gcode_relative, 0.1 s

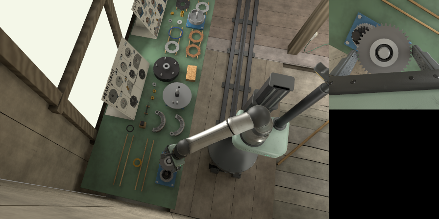R 358 -458 940, 20 -28 -94, -81 -59 0, 109. Base. Camera 591 -402 2363, -34 -10 -93, -25 97 -2

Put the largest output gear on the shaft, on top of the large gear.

G91 G1 X0.5 Y0.1 Z-5.2 A0.0 B0.0 C0.0 S98.5
